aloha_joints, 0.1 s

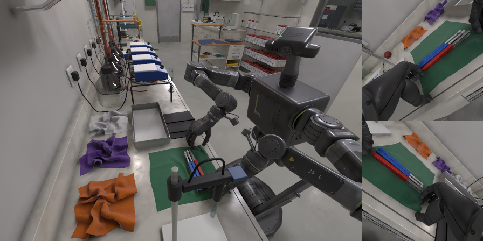R joints 109 15 -93 116 -120 90 -82, 439 37 19, 4 0 -100, 100 8 4, 37, tips 14 21 124, 21 72 126, 4 72 125, -12 73 122, -28 75 109. L joints 97 74 -81 135 63 -75 60, 431 260 17, 4 0 -100, -100 6 -4, 53, tips 15 -13 124, 21 -81 126, 4 -81 125, -13 -81 122, -28 -84 109. Torso joints 207. Base. Camera 675 561 547, -23 -79 -57, -96 26 2
[1.696, 1.295, -1.412, 2.354, 1.094, -1.316, 1.049, 0.55, 0.015, -0.013, 0.124, 0.021, -0.081, 0.126, 0.004, -0.081, 0.125, -0.013, -0.081, 0.122, -0.028, -0.084, 0.109, 1.896, 0.260, -1.624, 2.032, -2.087, 1.577, -1.430, 0.38, 0.014, 0.021, 0.124, 0.021, 0.072, 0.126, 0.004, 0.072, 0.125, -0.012, 0.073, 0.122, -0.028, 0.075, 0.109, 0.207, 0.000, 0.000, 0.000]

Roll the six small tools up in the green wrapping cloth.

[1.692, 1.295, -1.414, 2.354, 1.088, -1.313, 1.051, 0.56, 0.015, -0.013, 0.124, 0.021, -0.081, 0.126, 0.004, -0.081, 0.125, -0.013, -0.082, 0.122, -0.028, -0.084, 0.109, 1.889, 0.259, -1.631, 2.036, -2.097, 1.575, -1.422, 0.38, 0.015, 0.021, 0.124, 0.021, 0.073, 0.126, 0.004, 0.072, 0.125, -0.012, 0.073, 0.122, -0.028, 0.075, 0.109, 0.207, 0.000, 0.000, 0.000]
